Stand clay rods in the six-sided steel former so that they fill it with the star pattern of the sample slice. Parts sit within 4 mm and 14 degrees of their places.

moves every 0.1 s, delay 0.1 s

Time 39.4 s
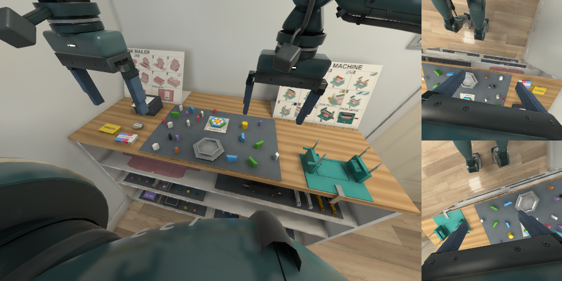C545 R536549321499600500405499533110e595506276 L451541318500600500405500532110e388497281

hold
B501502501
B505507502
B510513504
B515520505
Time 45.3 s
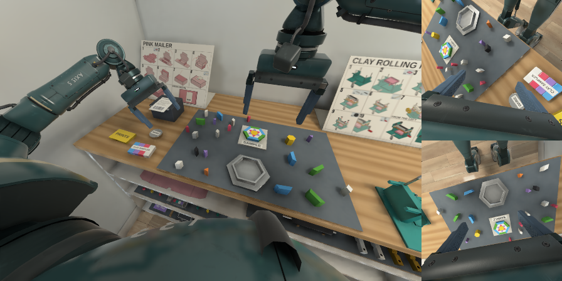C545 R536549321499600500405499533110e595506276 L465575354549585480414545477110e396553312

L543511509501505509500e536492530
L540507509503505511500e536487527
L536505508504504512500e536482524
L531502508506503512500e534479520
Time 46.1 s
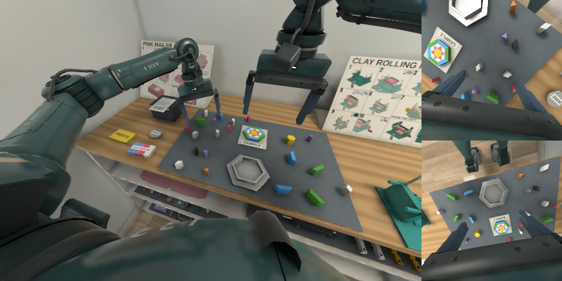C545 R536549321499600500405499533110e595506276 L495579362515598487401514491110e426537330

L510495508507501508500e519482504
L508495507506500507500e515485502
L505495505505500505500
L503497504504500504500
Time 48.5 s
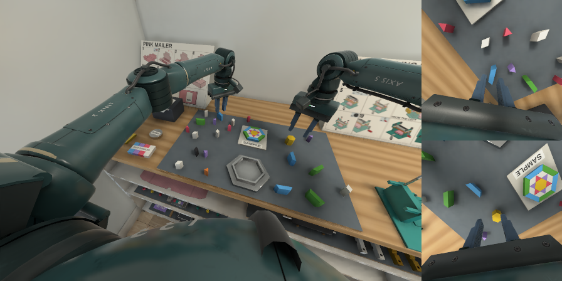C545 R580585348499600500429499571039e605527277 L511591392499600504411501455024e466537331

R512510507501504500500
R506504503
hold
hold
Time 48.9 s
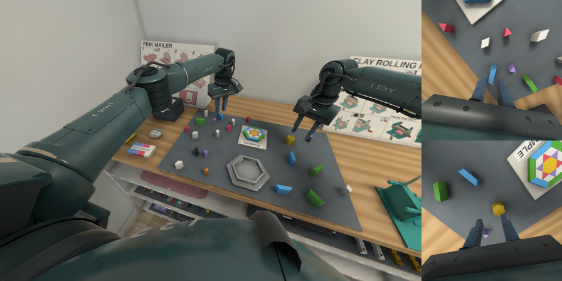C545 R584588350499600501432499573039e605529277 L511591392499600504411501455024e466537331

hold
hold
L500505500500499500500
L500510500
L500512500499499501500
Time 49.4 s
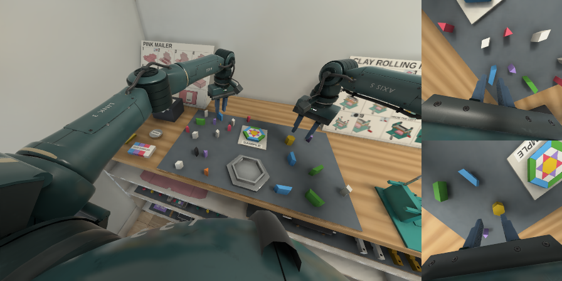C545 R584588350499600501432499573039e605529277 L511593392499600504411501454024e466538331

L500511500
L500508499500500500500
L499505500
hold
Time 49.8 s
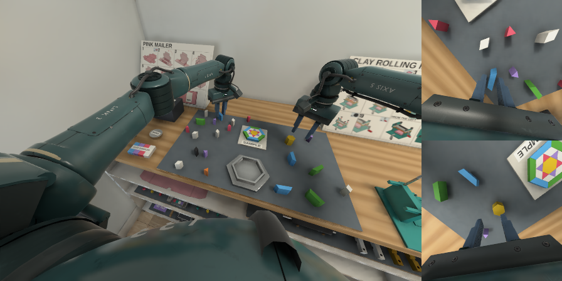C545 R584588350499600501432499573039e605529277 L511597392498600504411500454024e466540331

hold
L501500500500500500486
hold
hold
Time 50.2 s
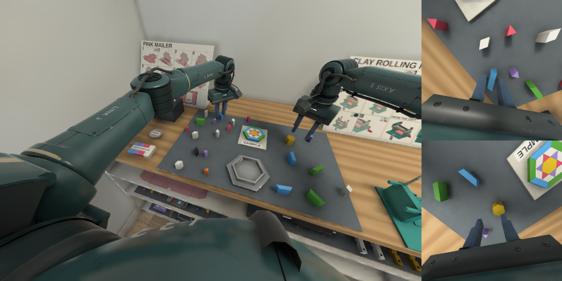C545 R584588350499600501432499573039e605529277 L511597392498600504411500454015e467540331

hold
hold
hold
L500491500
L500481499
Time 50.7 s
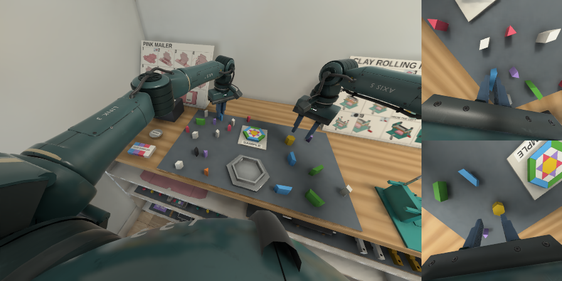C545 R584588350499600501432499573039e605529277 L511596392498600503411500454011e467540331

L501473496500499500500
L502472490500498500500
L505478478500494500500
L506487466500490500500
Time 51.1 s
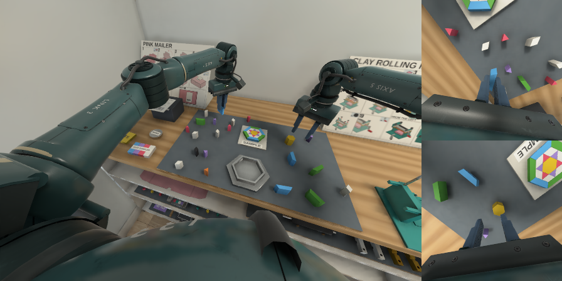C545 R584588350499600501432499573039e605529277 L512585387498600504414500450011e461534332

L508495455500488500500
L510499448499487500500
L511500445499486499500e482495501
R499500501 L511500445499485499500
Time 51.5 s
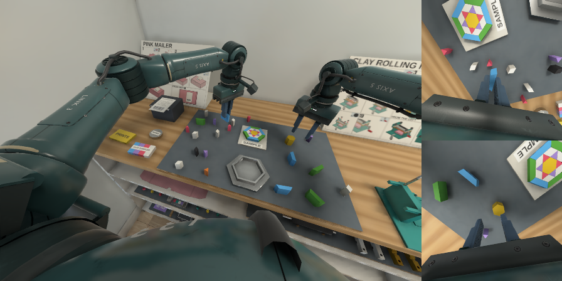C545 R584588350499600501432499573039e605529277 L517583366498600504425501434011e450532333

R495502502 L511501446499485500500
R490505503 L511501445499485500500
R489507504 L511500445499485500500
R489506504 L511500445499485500500
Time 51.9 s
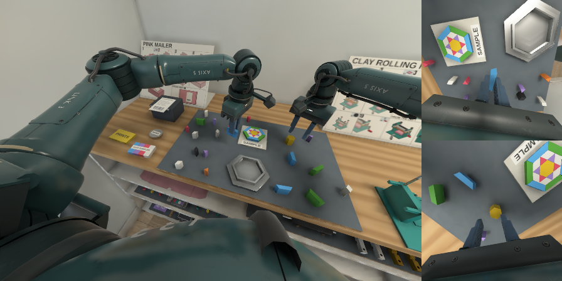C545 R580590351499600501432499573039e603530279 L521583342497600503442501419011e448531332

L511501446499486500500
R498501501 L511501447500486500500
L510501450500486500500
L509503456499488500500
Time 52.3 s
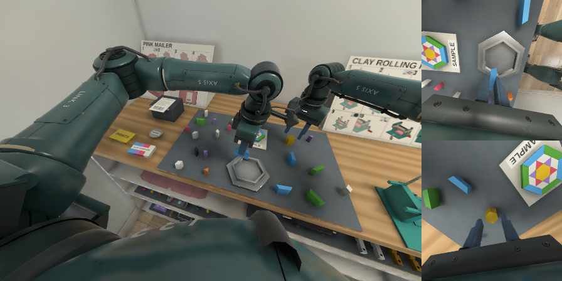C545 R578591352499600501432499573039e601531280 L526584319496600503460502408011e454529332

L507503468499491500500
L504503482499495500500e510496498
L501502492499498500500e504497499
L500500498
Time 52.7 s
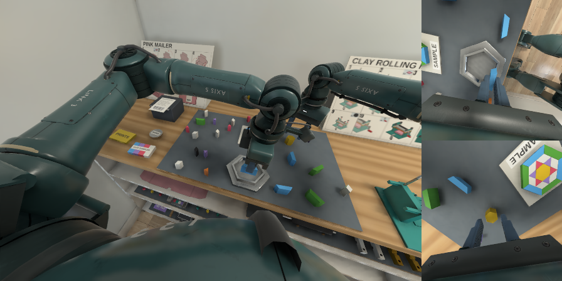C545 R578591352499600501432499573039e601531280 L528585309496600502469501405011e459529331

L500500500
hold
hold
R500503500 L500503500
R500507500 L500507501501500501500
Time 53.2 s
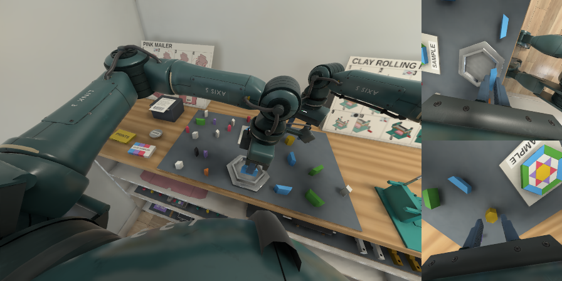C545 R578591352499600501432499573039e602531280 L528586309496600502469501405011e459529332

R500509500 L500510501
R500509500 L500511500
R500508500 L500511500
R500506500 L500512500
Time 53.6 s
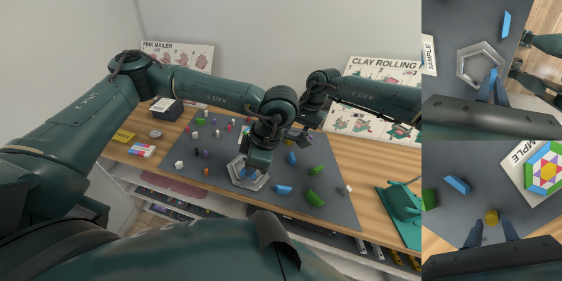C545 R578595352499600501432499573039e602533280 L528590309495600503469501405011e460531332

R500504500 L500512500
R500502500500500500486 L500510499
L500506499
L500503500
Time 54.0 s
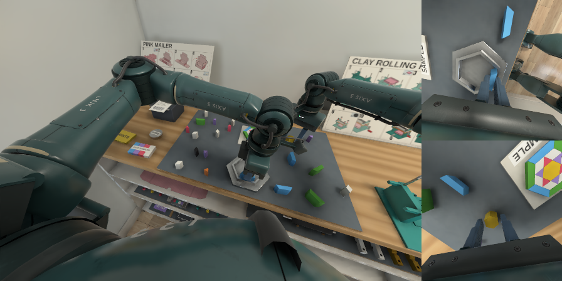C545 R578596352499600501432499573028e602533280 L528595309495600503469501405011e460533332

hold
hold
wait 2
L500500500500500500505
hold
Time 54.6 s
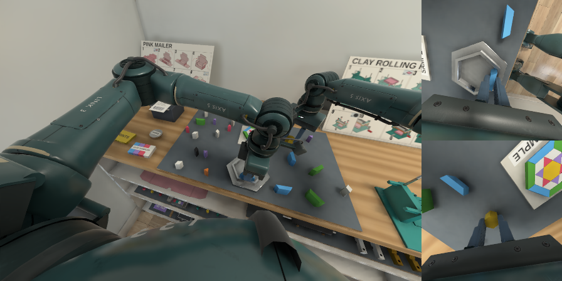C545 R578596352499600501432499573027e602533280 L528595309495600503469501405016e460534332

hold
hold
L500496500
L500489500
L498485503
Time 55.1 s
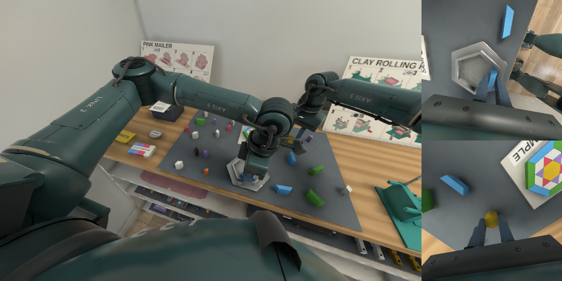C545 R578596352499600501432499573027e602533280 L528594309495600503469501405016e460532332

L495488508500499500500
R500496500 L490493518500498500508
R500487500 L485497529500498499500
R499478499 L480499538499498499500
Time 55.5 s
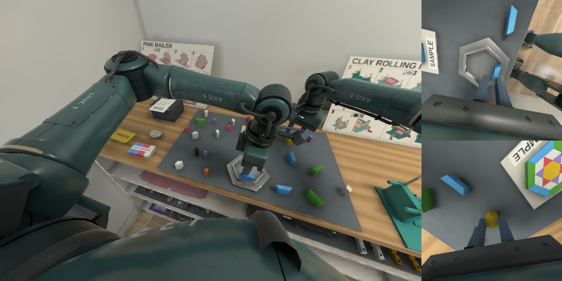C545 R578595352499600501432499573027e602532280 L525589315495600503470501405023e453531332

R496471498 L476500542499498499500
R491473494 L475501545500497499500
R484483489 L475501546
R477493483500501500500 L475500545500498500500
